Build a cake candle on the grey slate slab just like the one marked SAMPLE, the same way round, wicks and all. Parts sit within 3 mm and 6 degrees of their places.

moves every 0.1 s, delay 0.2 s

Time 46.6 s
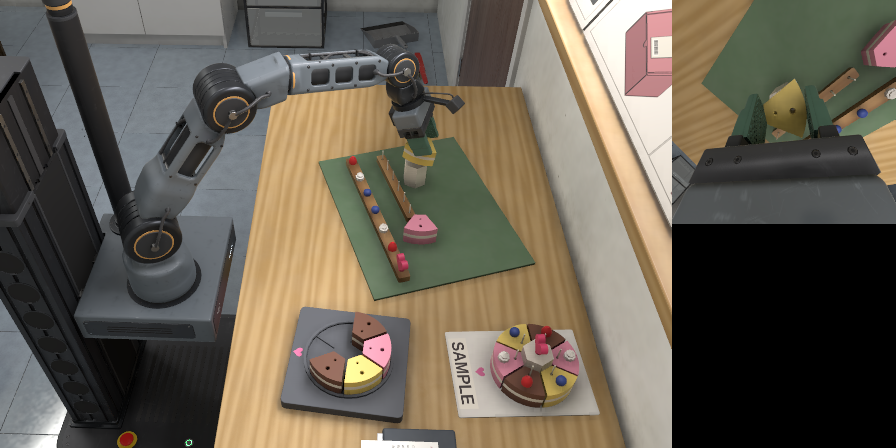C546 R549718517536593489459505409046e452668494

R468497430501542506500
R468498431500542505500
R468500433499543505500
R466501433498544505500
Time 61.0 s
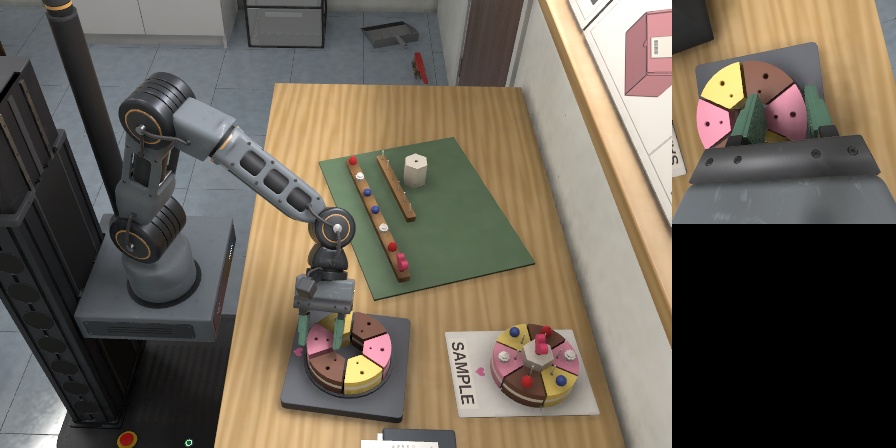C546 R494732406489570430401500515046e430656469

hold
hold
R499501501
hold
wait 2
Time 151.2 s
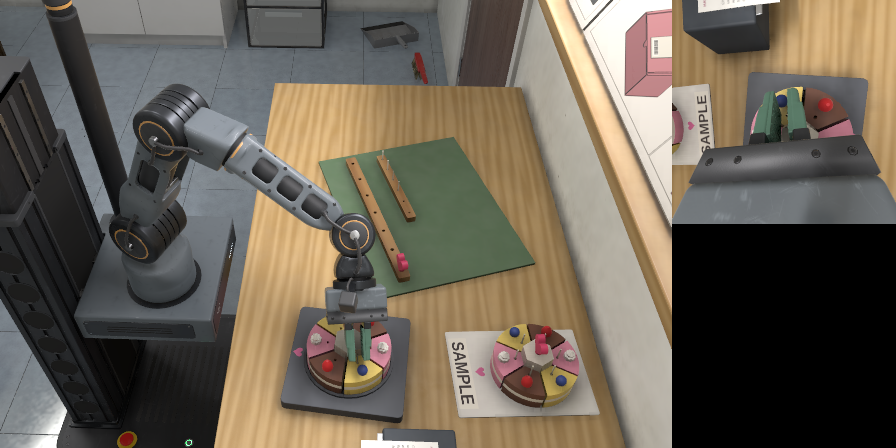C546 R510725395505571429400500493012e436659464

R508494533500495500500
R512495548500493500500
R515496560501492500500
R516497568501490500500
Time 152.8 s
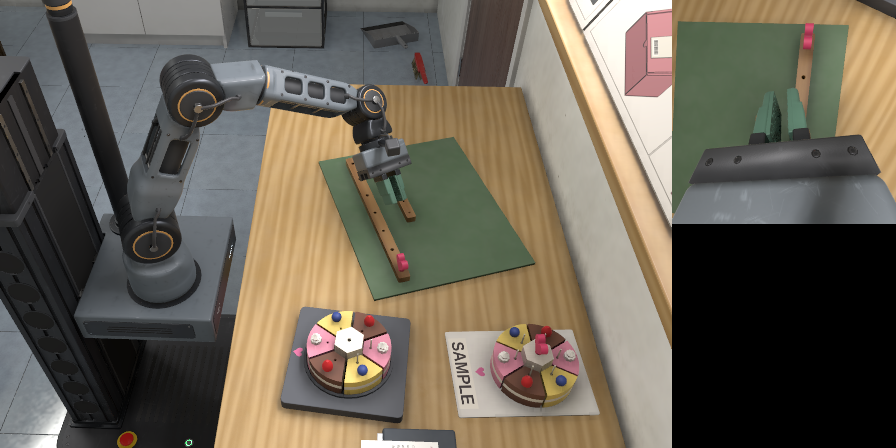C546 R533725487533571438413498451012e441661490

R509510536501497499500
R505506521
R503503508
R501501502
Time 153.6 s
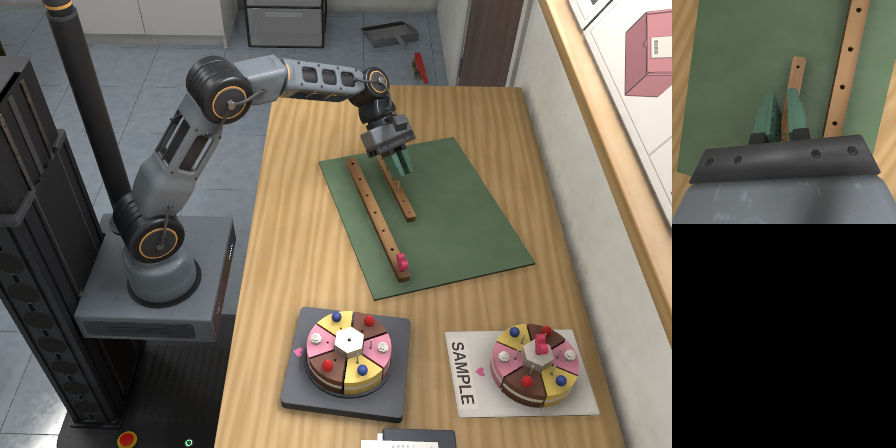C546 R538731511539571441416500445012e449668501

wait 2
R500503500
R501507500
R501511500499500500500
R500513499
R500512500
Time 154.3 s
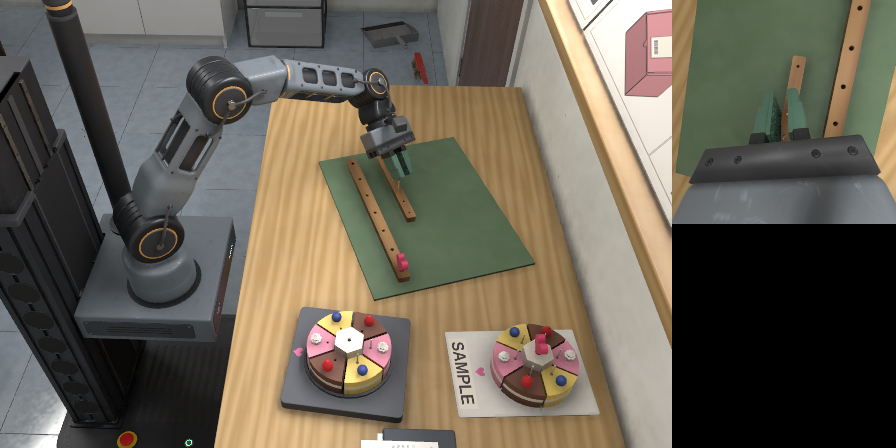C546 R538732511539571441416500445012e449668501

R500509500
R500505500
hold
hold
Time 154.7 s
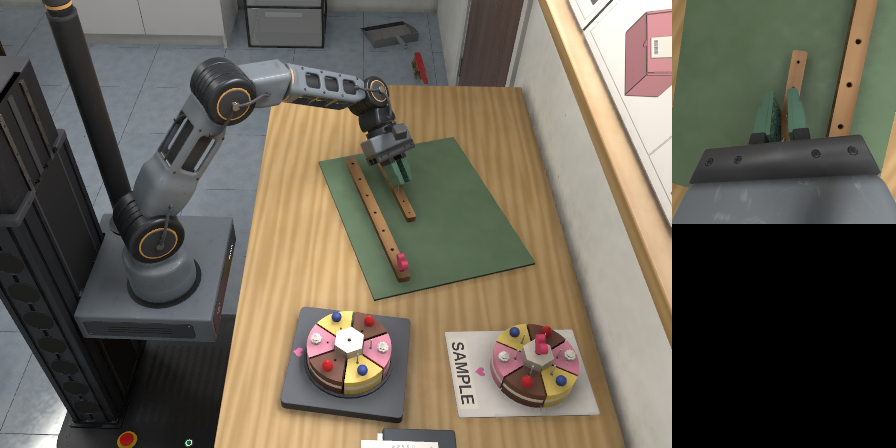C546 R539737511539570440416500445012e451670502

R500500500500500500488
hold
hold
hold
R500499500
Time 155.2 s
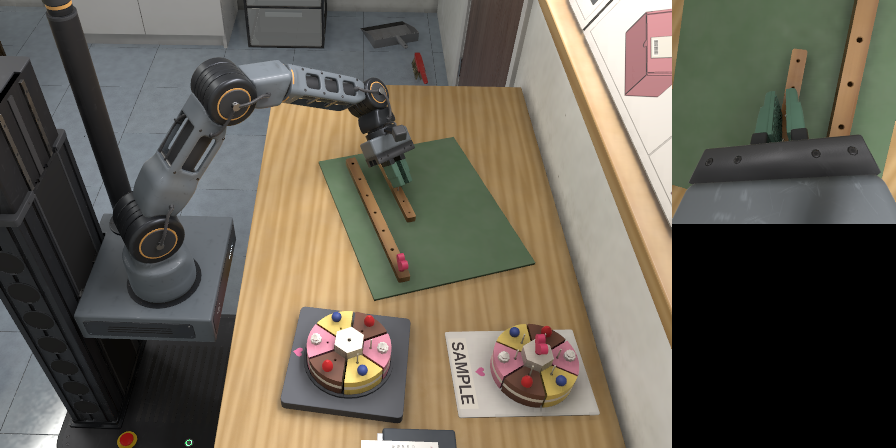C546 R538737511539570440416500445005e451670502

R500495500
R500490500
R500485499
R499482497500501500500
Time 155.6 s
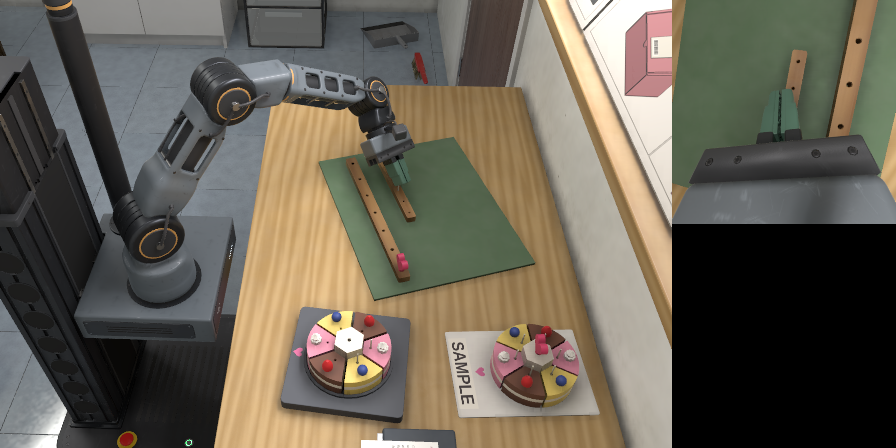C546 R538736511539570440416500445001e451670502

R497483488500503500500
R494486476500504500500
R490486459500508501500
R486483445500511501500
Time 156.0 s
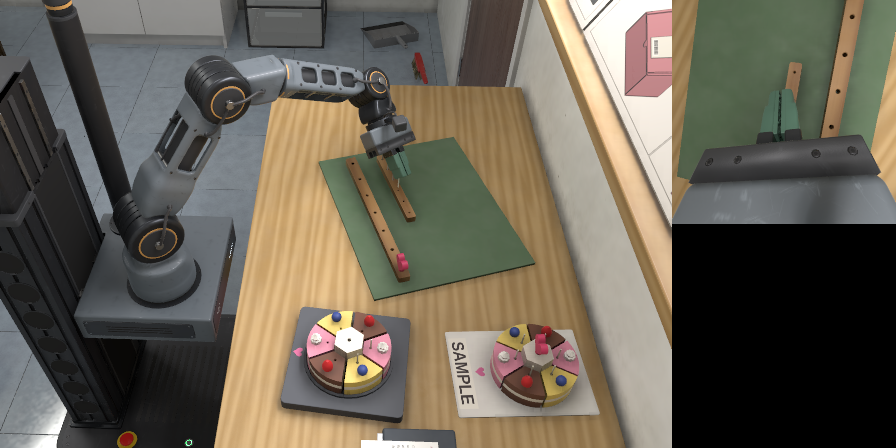C546 R538729508537570439415500447001e449668500

R483483435500513500500
R482484431500515500500
R481485429499517500500
R481487428499518500500
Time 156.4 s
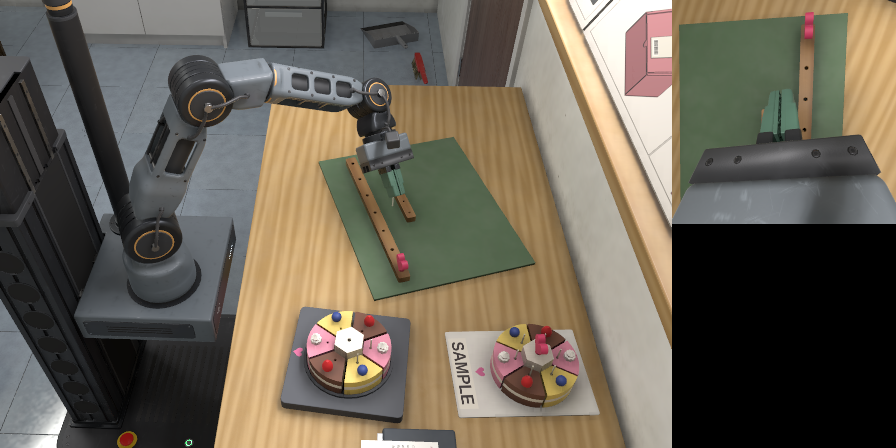C546 R532723485527571435408499461001e443662491

R481489429500518500500
R481491429500519500500
R481493429500519500500
R480495428500520500500
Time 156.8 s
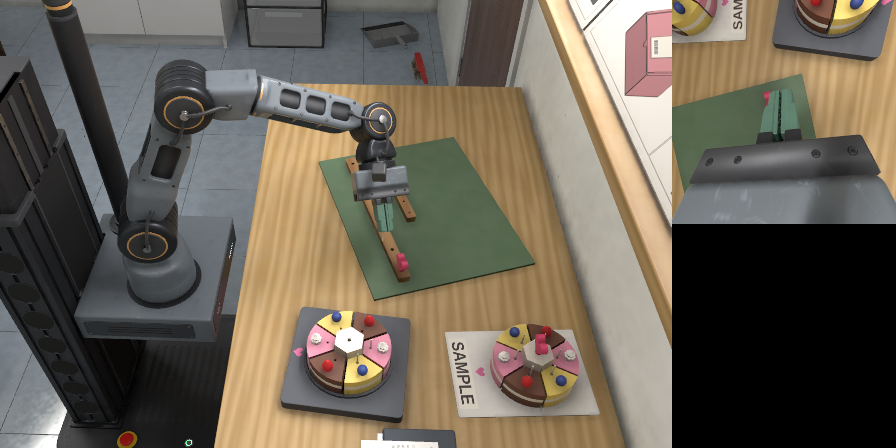C546 R524718455510571430401499485001e438658481

R481498429500520500500
R483500434499518500500
R486502446499515500500
R489504461499511500500
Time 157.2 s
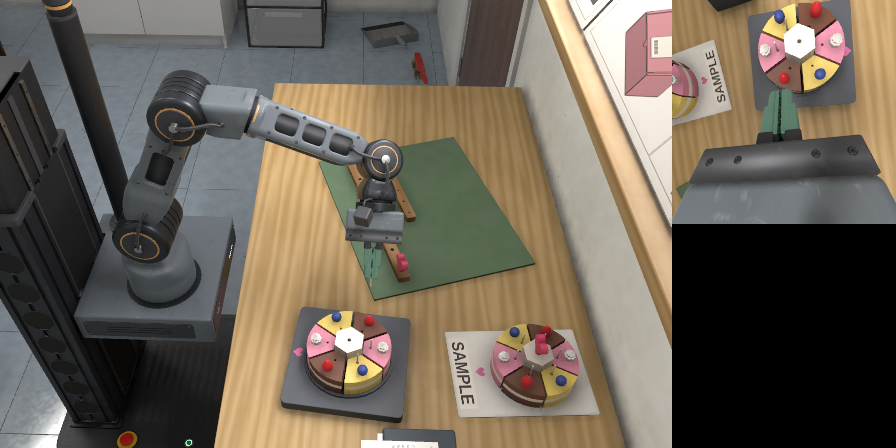C546 R515716426490571430401499514001e438659474

R494509477499507500500
R498512490
R500512497
R500509500
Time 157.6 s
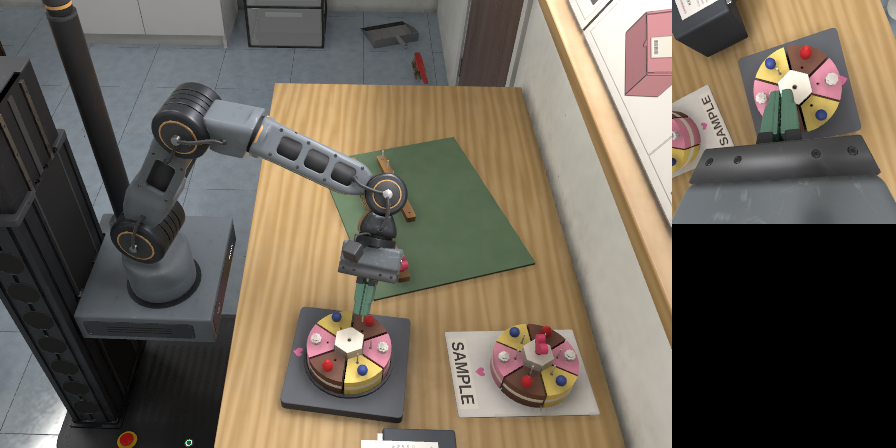C546 R511719411481571432404500527001e442661468

R500505500
hold
R501500500
hold
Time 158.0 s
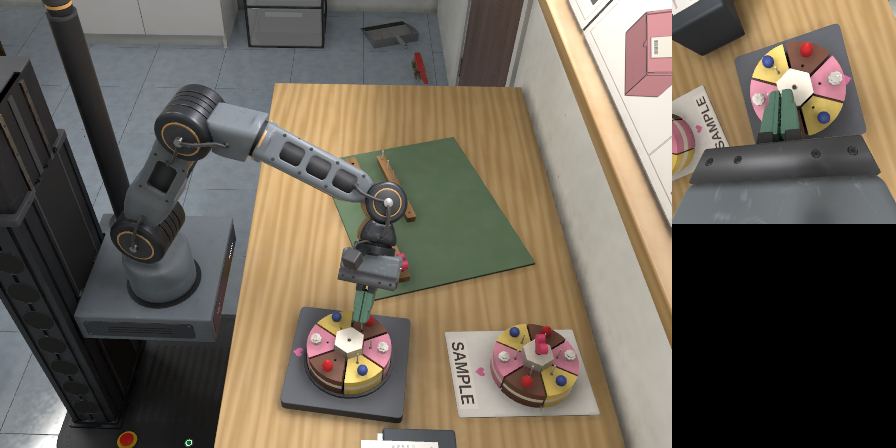C546 R511722411481570432404500527001e443661468

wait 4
R500501500
R499502500
R499504500
R500505500
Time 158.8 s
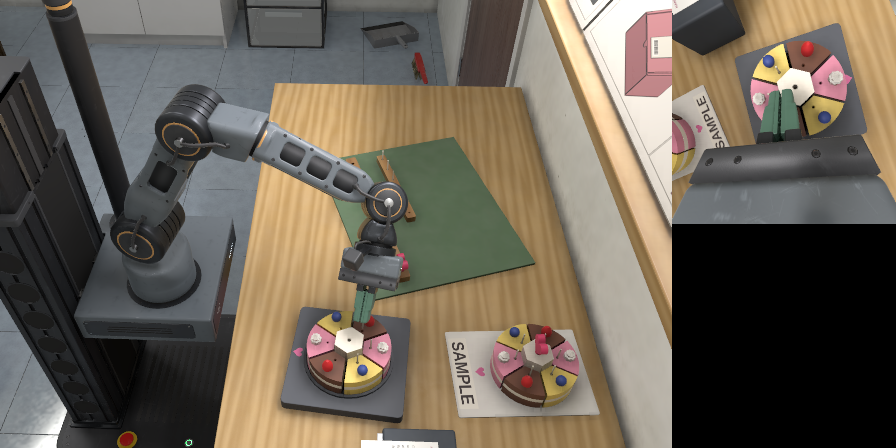C546 R511722411481570432404500527001e443661467

R500505500
R500505500
R500505500
R500506500
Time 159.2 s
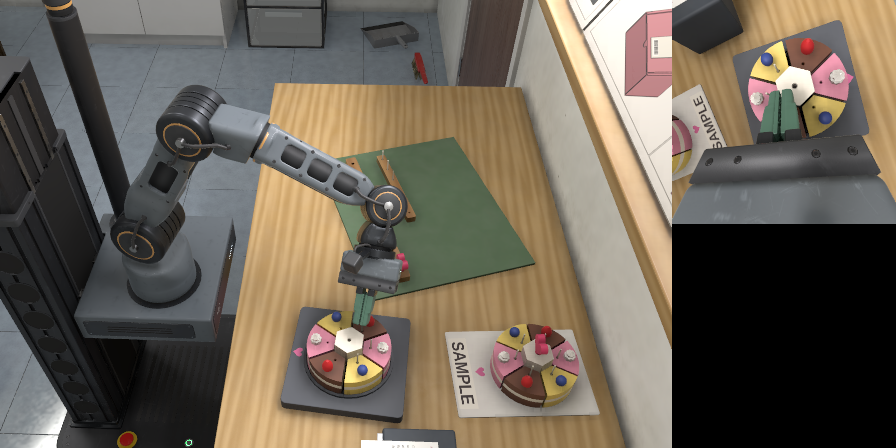C546 R511724411481570432404500527001e443661467

R500508500500500500500
R500507500
R500504500
hold
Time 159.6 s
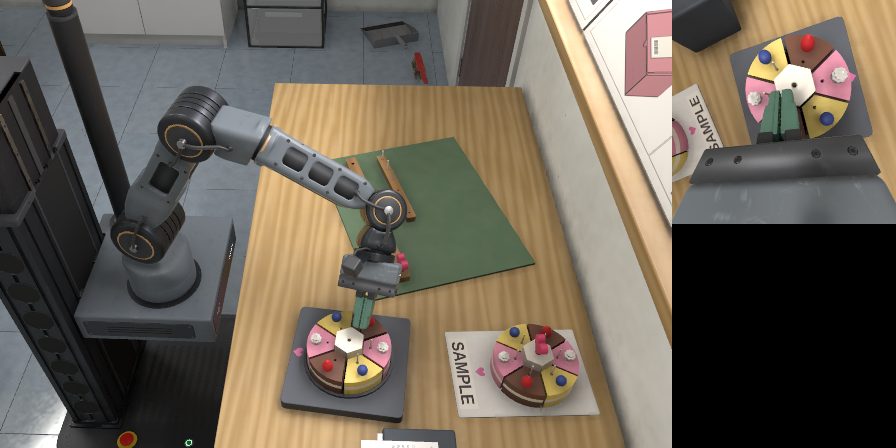C546 R511726411481570431404500527001e444662467

hold
hold
R500499500500500500511
hold
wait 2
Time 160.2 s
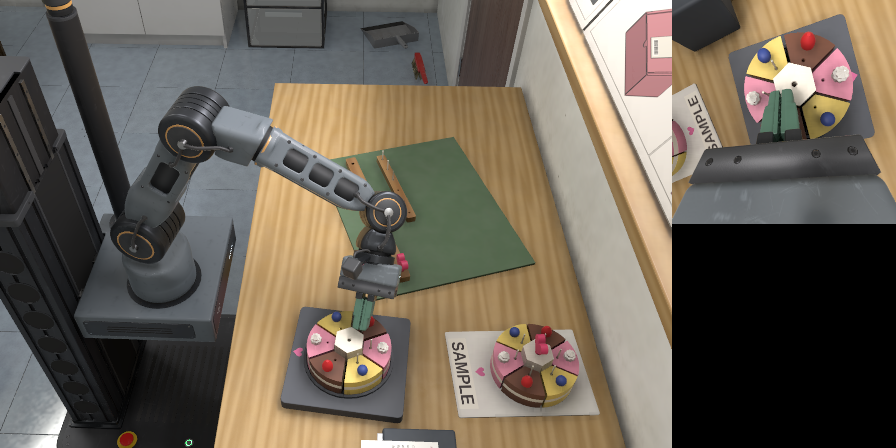C546 R511727411481570431404500527001e444662467

hold
hold
R500498500
R500493500
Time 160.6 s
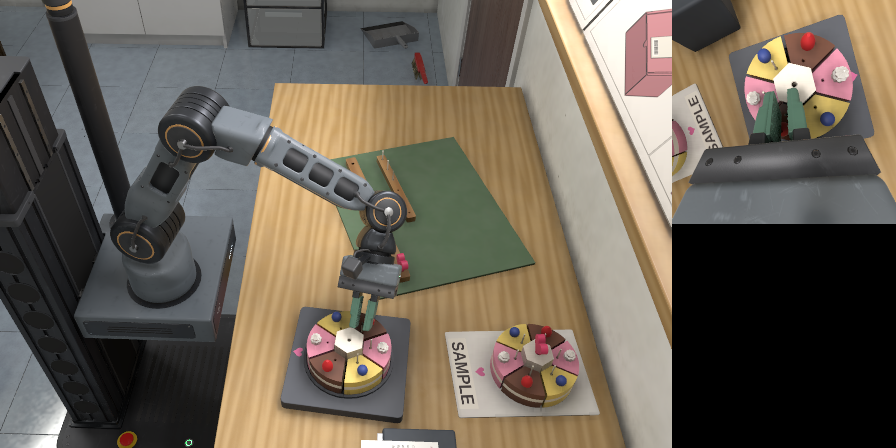C546 R511727411481570431404500527012e444662467

R500488501
R501486502
R503487509500497500500
R505491521500494500500
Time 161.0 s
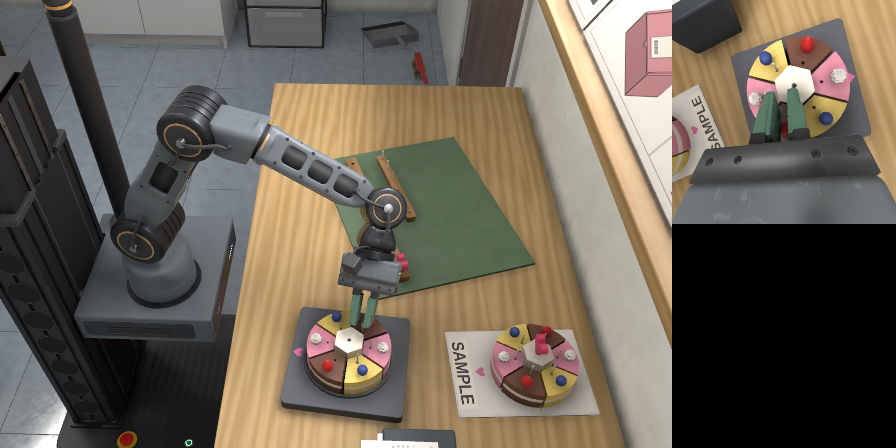C546 R511724411481570431404500527012e443661467

R508494538500490500500
R512496554500486501500
R515497565500484501500
R516499571501482501500
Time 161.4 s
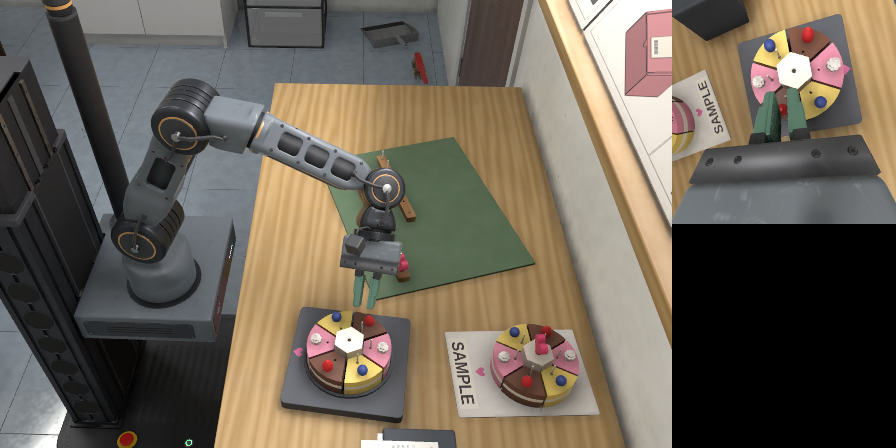C546 R513720420486570430402500519012e441660471

R517501573501481501500
R517502573501481500500
R517505574500482500500
R517507573500483500500
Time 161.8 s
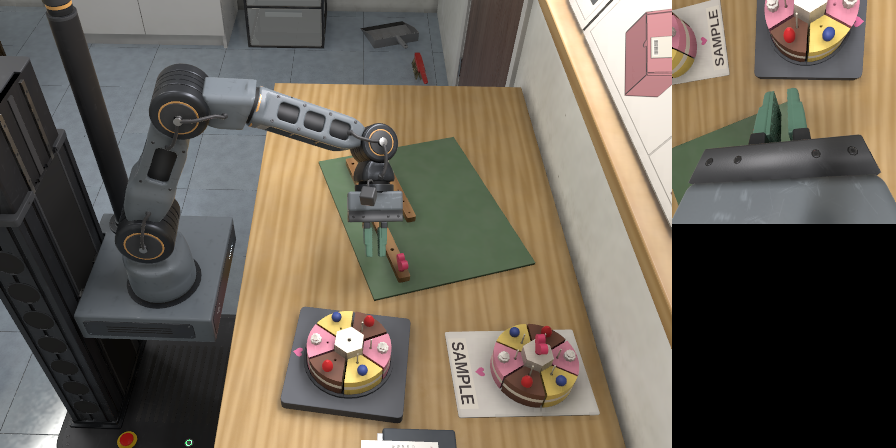C546 R520719448503570429400499494012e437658479

R518510575501483501500
R517511574501484500500
R516513573501485500500
R516515573501486499500
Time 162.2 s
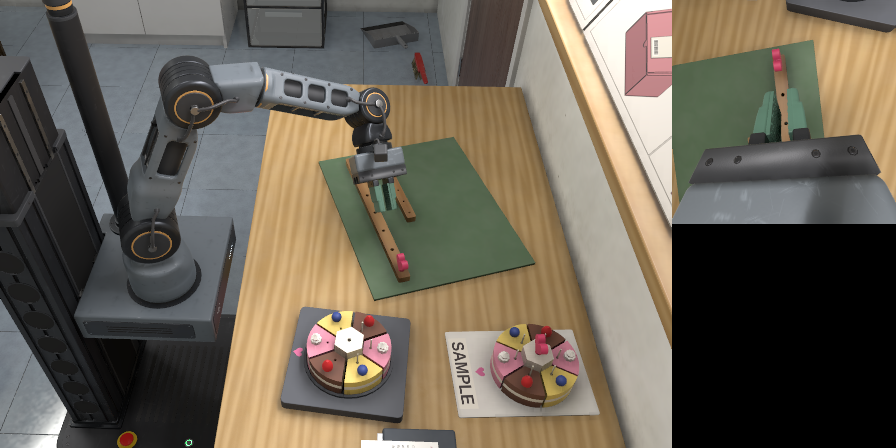C546 R527722479520570432405498469012e440660488

R515516566501487499500
R513514555501490499500
R510511540501493499500
R506507524
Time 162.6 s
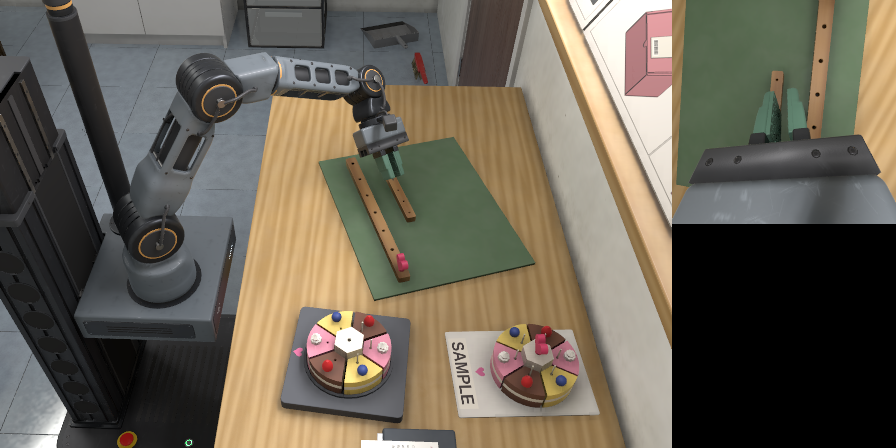C546 R533727508534570438413499451012e446666499

R503504510501498500500
hold
hold
hold
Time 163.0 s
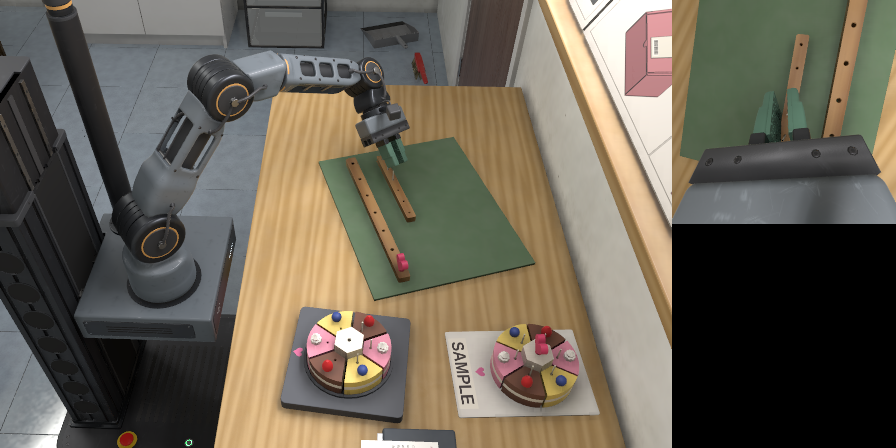C546 R536731520539571441416500446012e449670504

hold
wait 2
R500503500
R500506500
R500511500
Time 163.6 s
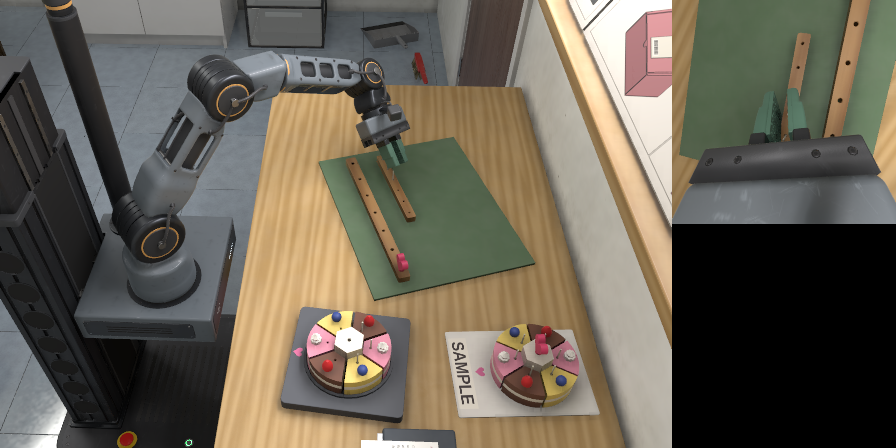C546 R536731520539571441416500445012e449670504

R500513500499500500500
R500512500
R500509500
hold
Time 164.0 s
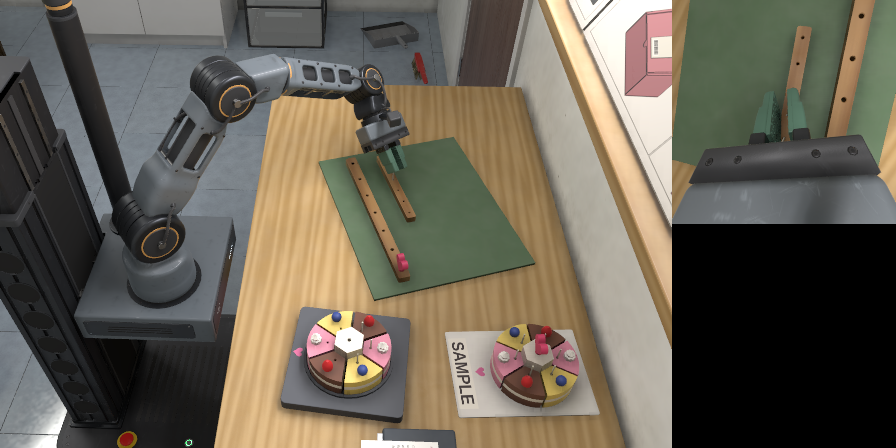C546 R536735520539571440416499445012e450671505

hold
R500500500
hold
R500500500500500500488
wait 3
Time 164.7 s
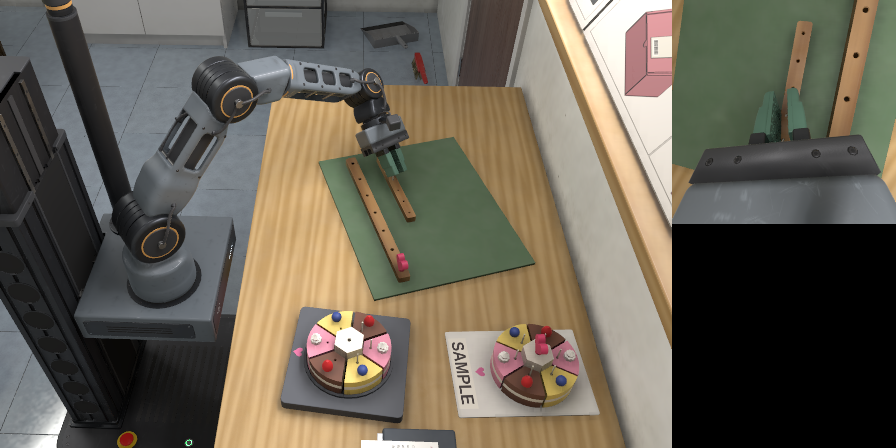C546 R536737520539570440416500445012e451671506

hold
hold
R500499500
R500495500
R500489500
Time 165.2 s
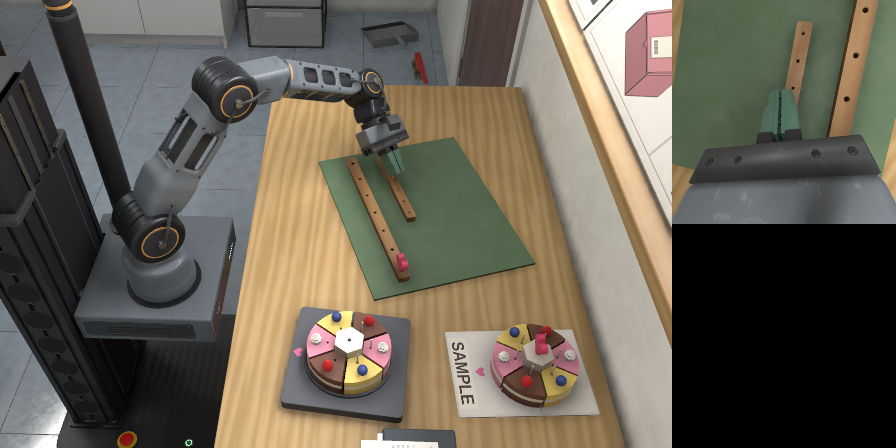C546 R536737520539570440416500445001e451671506

R500484499
R499482496
R496484485500502500500
R492487472500505501500
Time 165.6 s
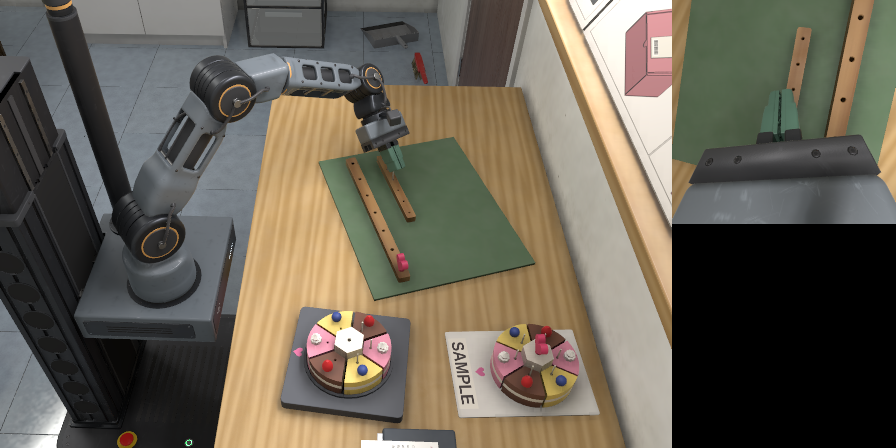C546 R536733520539570440416500445001e450670505

R487486454499508501500
R483484440499511501500
R480483430499513501500
R479484427500515501500
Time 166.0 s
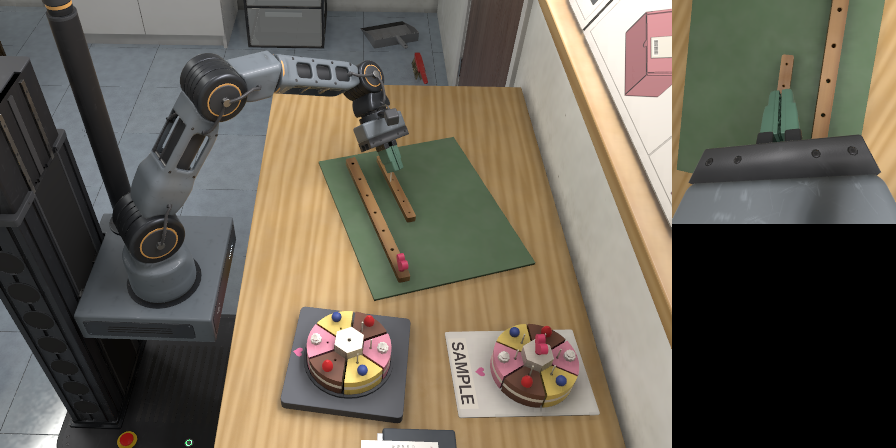C546 R532726506533570437412498452001e444664496

R478486426500516501500
R478487425500517500500
R477489425500518500500
R477491425500519500500
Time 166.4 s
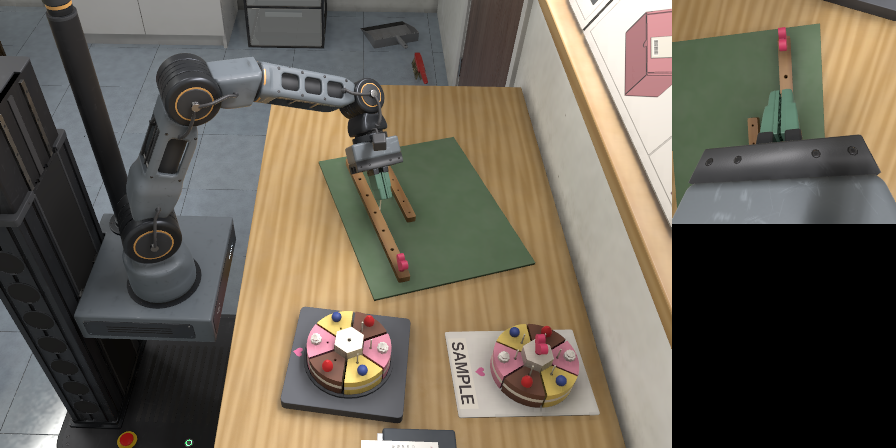C546 R523720475518571432404497471001e436658485

R477493425500520500500
R478495426499521500500
R477496425499521499500
R478498426499521499500
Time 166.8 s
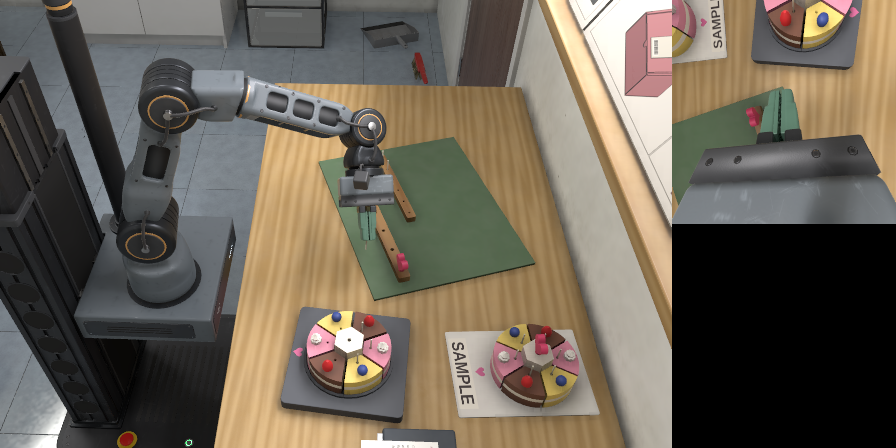C546 R515717448502571430400498495001e433656479

R478501426500521499500
R479503430500520500500
R482503440499517500500
R486504453499513499500
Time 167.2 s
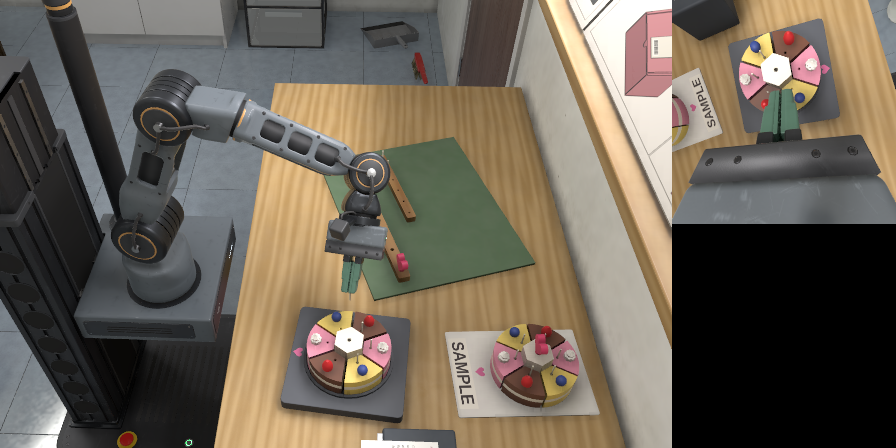C546 R505716418482571432403499524001e435657471

R492508471499507499500
R496511486499503500500
R500511496499501500500
R501509499
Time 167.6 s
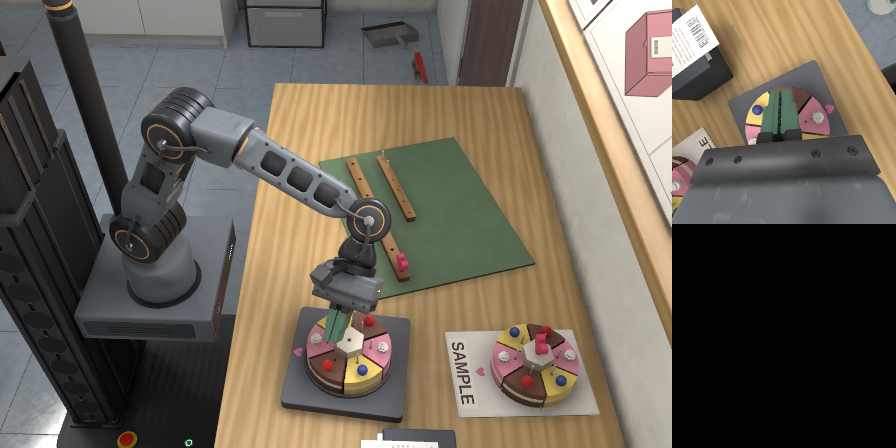C546 R499718398470571437409500542001e439660464

hold
hold
R500500500
hold
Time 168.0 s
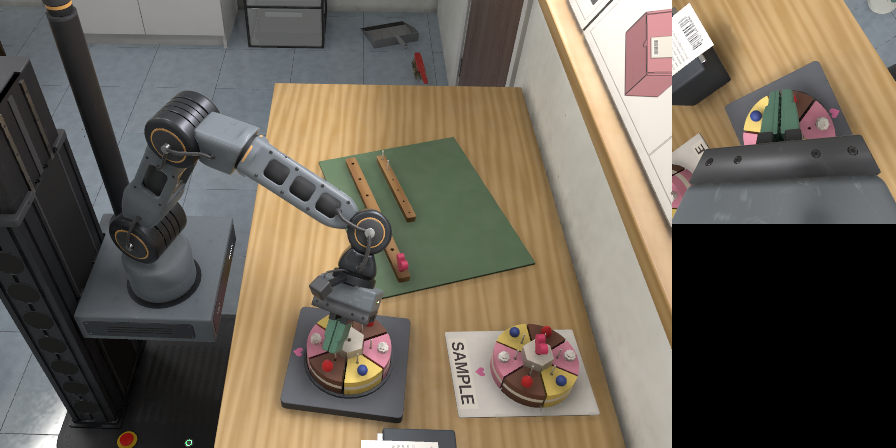C546 R499722397470571436410500543001e440661463

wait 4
R500501500
R500502500
R500504500499500501500
R500505500
R500505501
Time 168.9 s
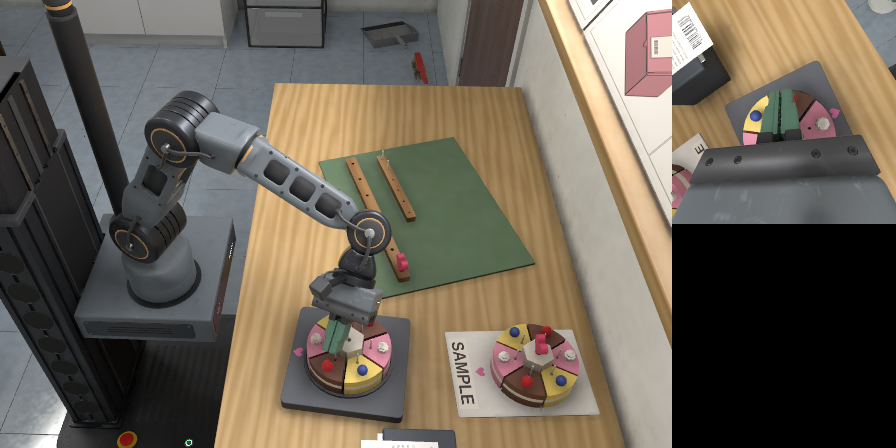C546 R499722397470571436410500543001e440661463

R499505500
R500505500
R500505500
R500505500
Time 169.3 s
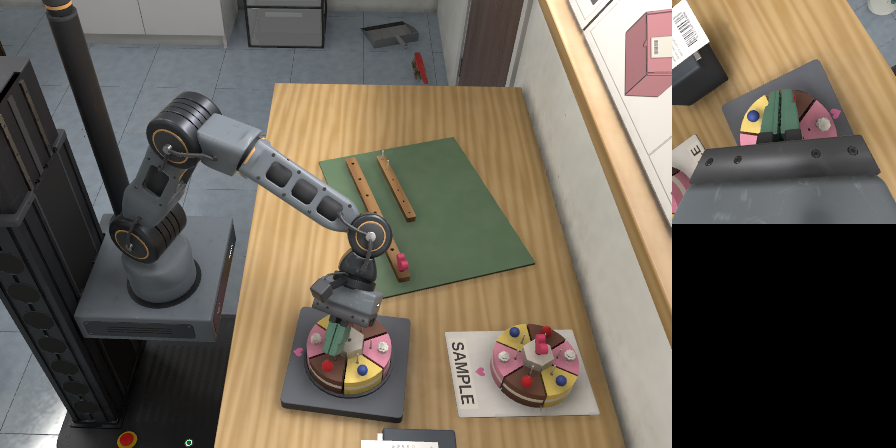C546 R499724397469570436410500543001e441661463

R500505500
R500504500
R500502500
hold
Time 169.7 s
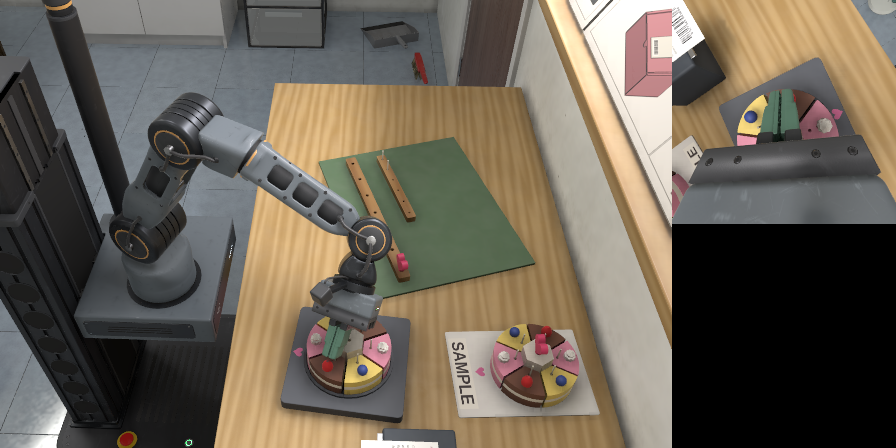C546 R499726397469570436410500543001e442662462

hold
R500500500500500500511
hold
hold
hold
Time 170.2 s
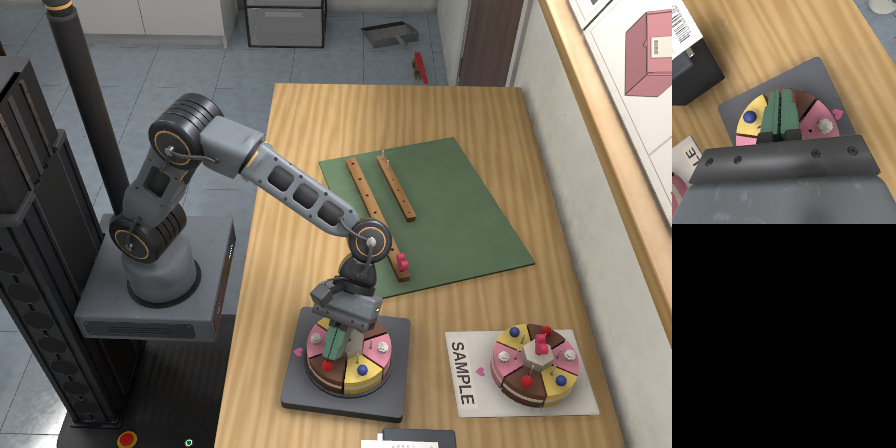C546 R499727397469570436410500543001e442662462

hold
hold
R500498500
R500494500
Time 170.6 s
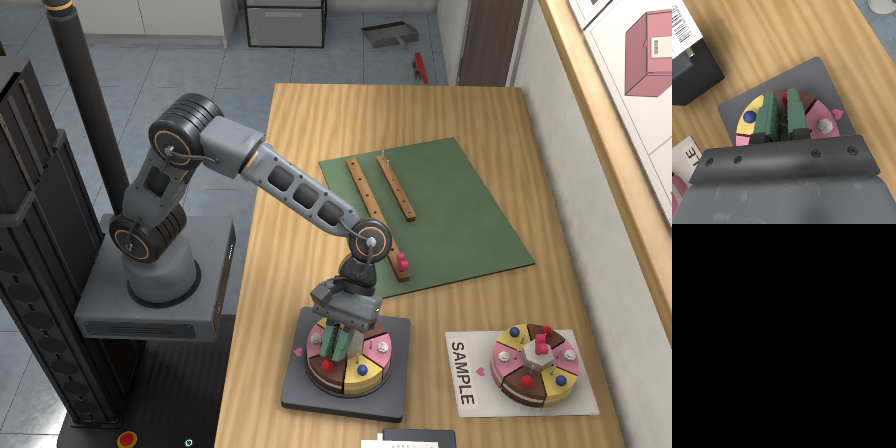C546 R499727397469570436410500543012e442662462

R500489500
R500485501
R502486508500498500500
R505490518500494500500
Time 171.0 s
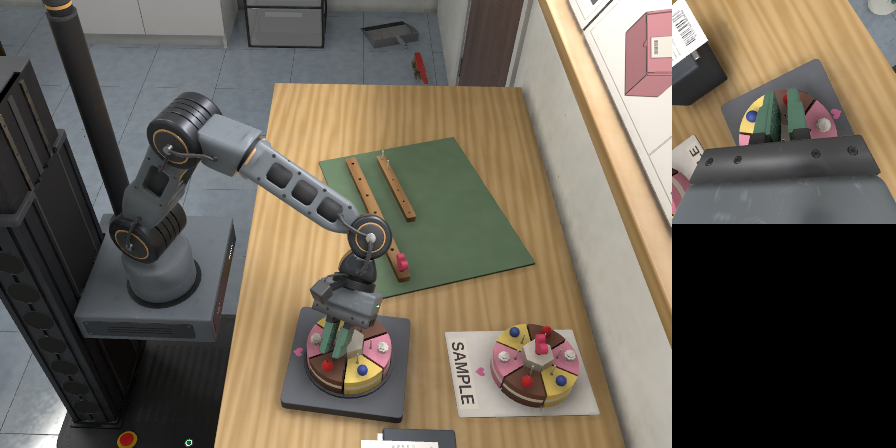C546 R499724397469570436410500543012e441661462

R510493533501489500500
R514494549501484500500
R517495561500479501500
R519496568500477501500
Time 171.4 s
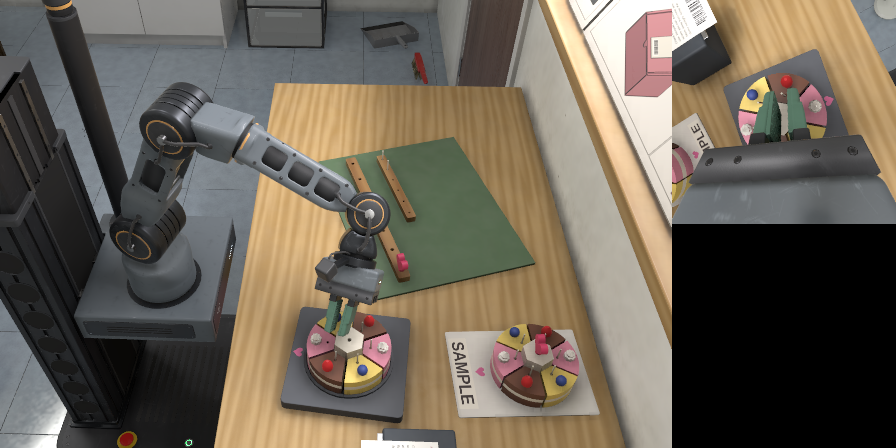C546 R502720406476571433406500533012e438659466

R520498569501476500500
R520500570501476500500
R520501571501476500500
R520502572501476500500
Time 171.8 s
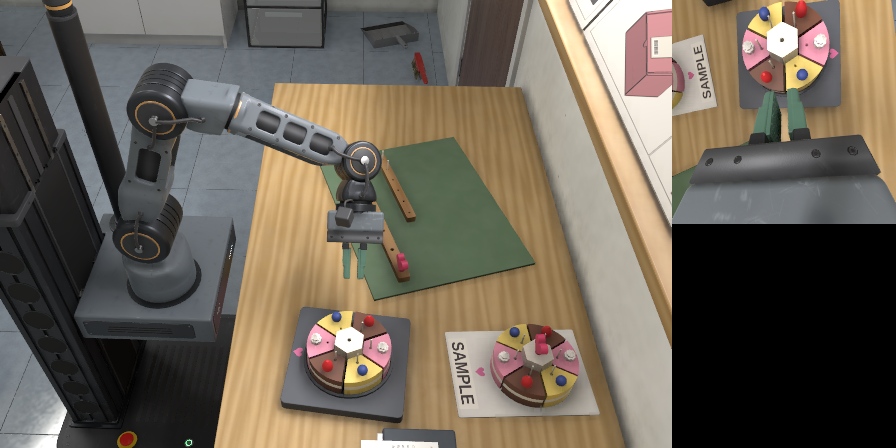C546 R510718434499570429400499500012e431656475

R519504571501476500500
R520506571500477500500
R520508572500478500500
R520509572501479500500
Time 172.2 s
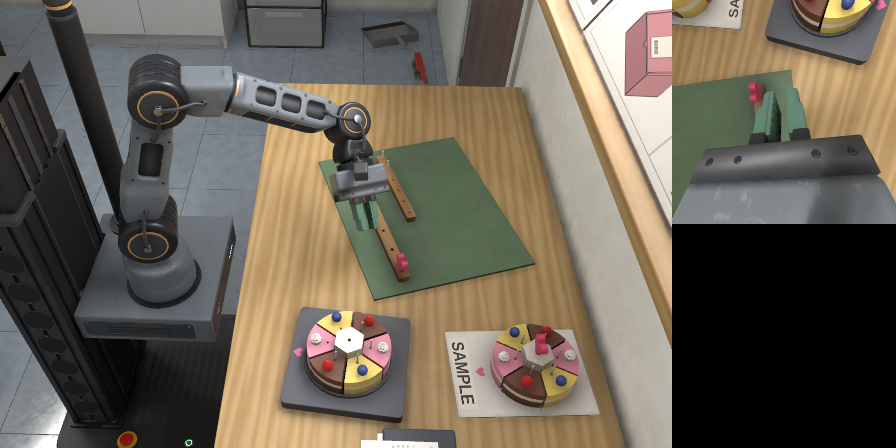C546 R518719464523571433406499467012e428655480

R519510571501480500500
R519512571501480500500
R518514570501481500500
R518514569501483500500
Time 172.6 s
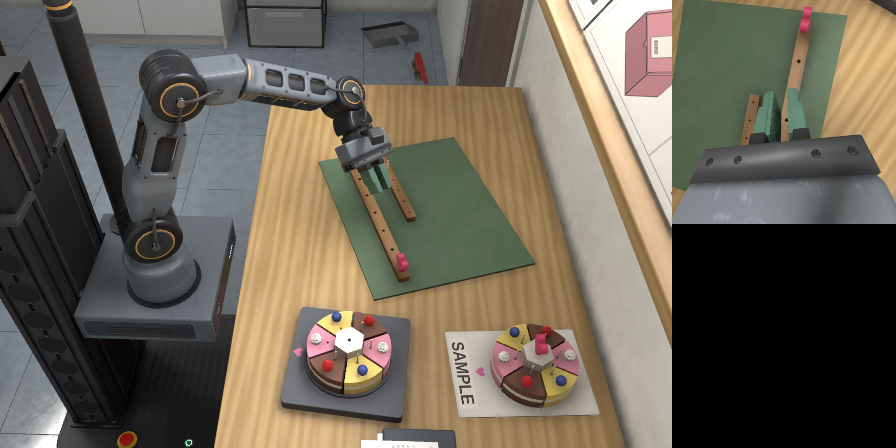C546 R526723494541571442420499441012e432657488

R516515565501485500500
R514513554501488499500
R510510537501492499500
R506506521501495499500
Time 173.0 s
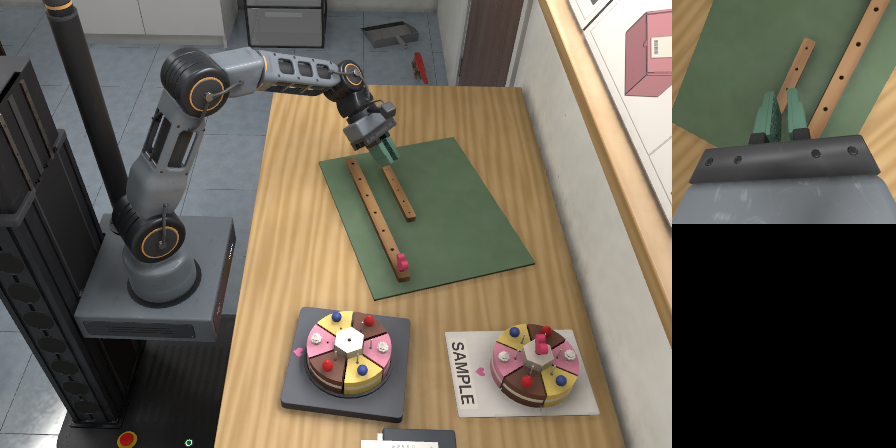C546 R532729521553571454435499424012e440662498

R503503509
R501501502500499500500
hold
R500500500
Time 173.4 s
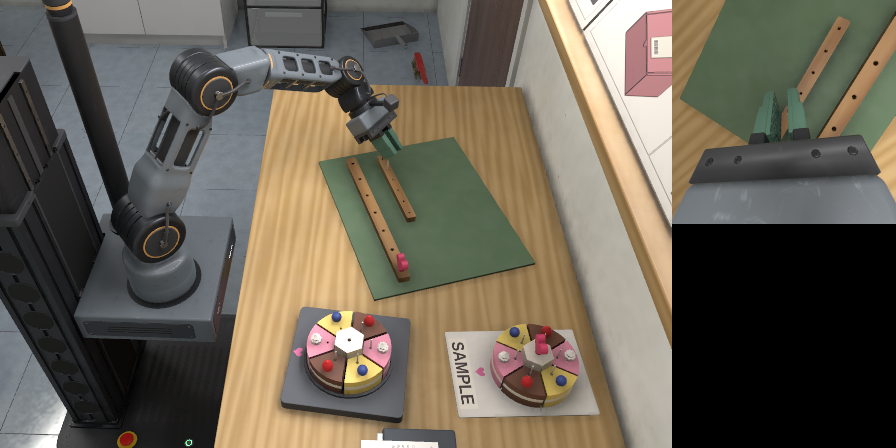C546 R535731529557571458440500420012e443665503

hold
R500500500
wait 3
R500503500
R500507500
R500511500
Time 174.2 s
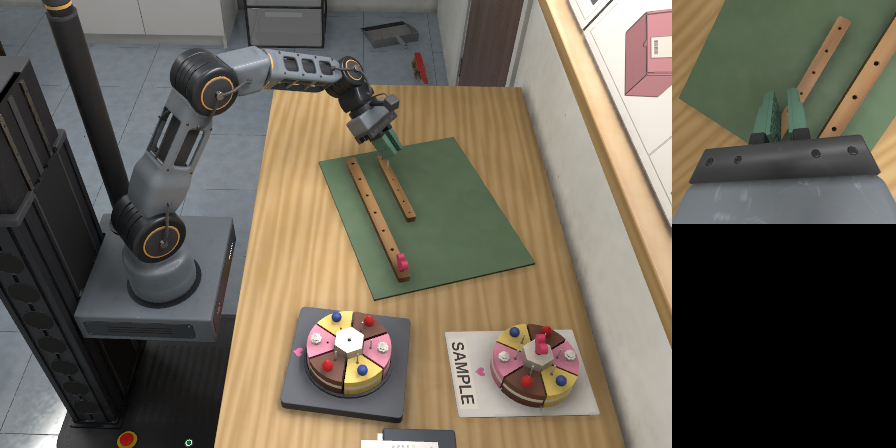C546 R535731529557571458440500420012e443665503

R500513500
R500512500
R500509500
R500505500
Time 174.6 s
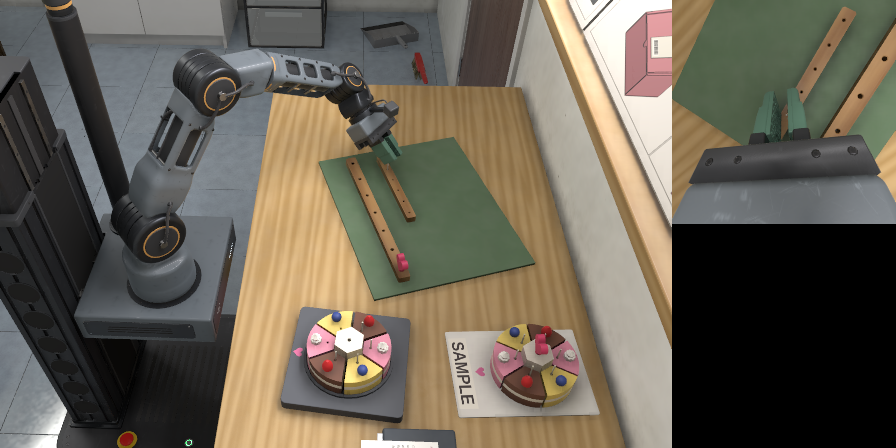C546 R535735529557571458440500420012e444666504

hold
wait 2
R500500500499500500488
hold
hold
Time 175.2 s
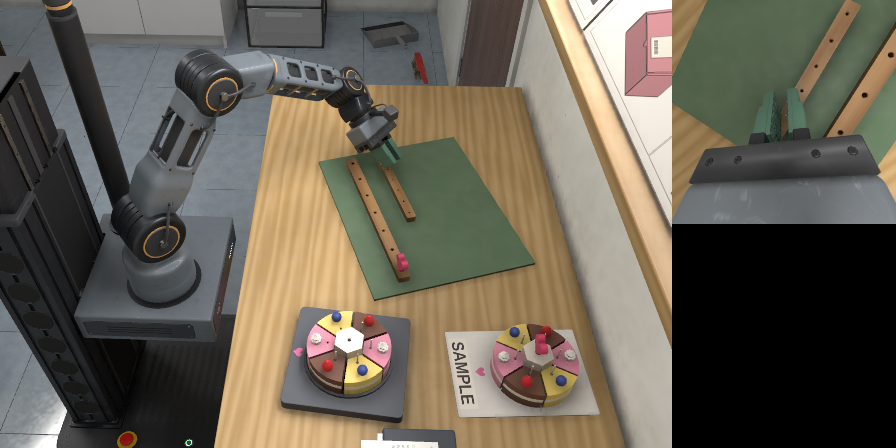C546 R535737530557571458440500420012e444667504

hold
hold
hold
R500497500
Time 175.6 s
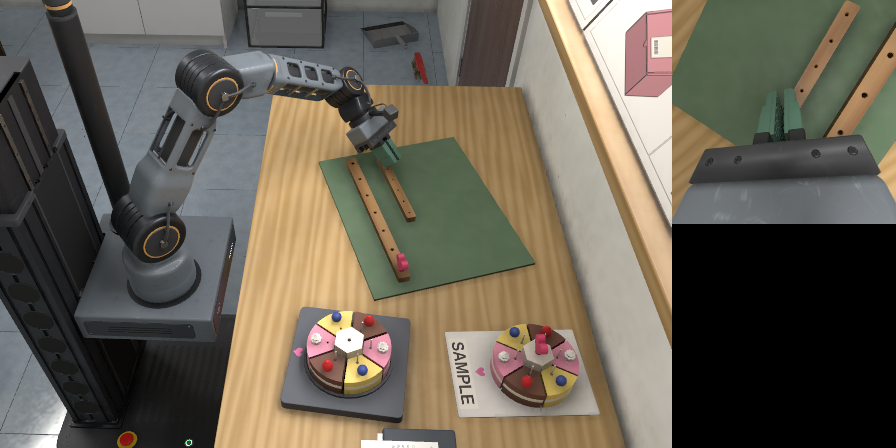C546 R535737530557570457440499420002e445667504

R500492500
R500487499
R500484498
R499483493500501500500
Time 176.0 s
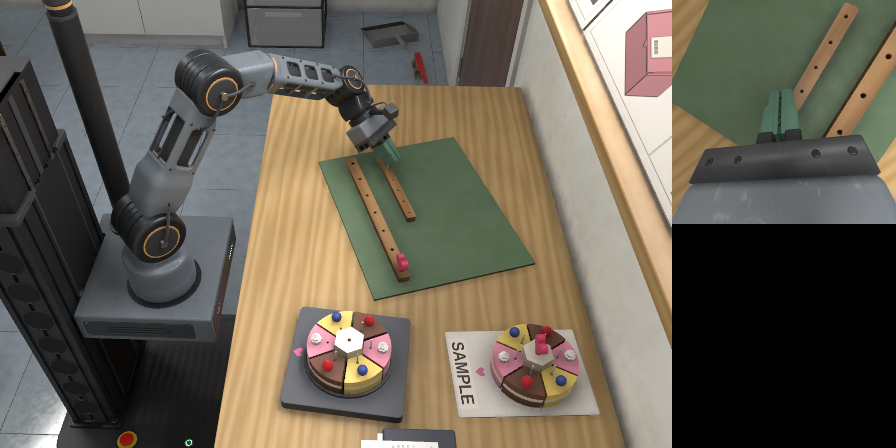C546 R535736530557570457440499420001e444667504

R496485483500503500500
R492487467500505500500
R489486451500508500500
R486485438500510500500
